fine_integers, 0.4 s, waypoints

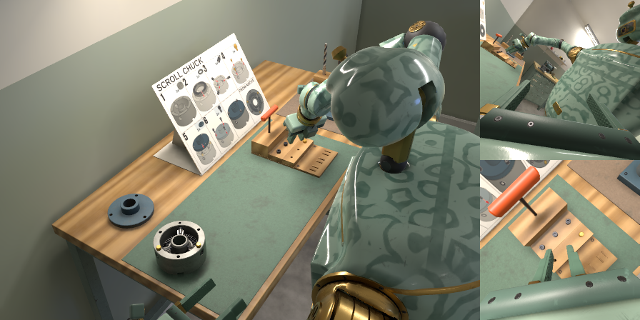R 363 -544 79, 33 -32 -89, -67 -74 1, 27. L 300 109 175, -41 -89 21, -75 46 47, 110. Base. Camera 51 568 897, 32 -72 -62, -92 -39 -2
36332,-54370,7878,26962,-10349,6439,2675,30032,10917,17486,10051,-9371,5301,11000,0,0,0

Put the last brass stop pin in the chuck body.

35032,-60715,6125,25602,-12170,6747,2675,30038,10922,17484,10055,-9375,5297,11000,-3,-11,0
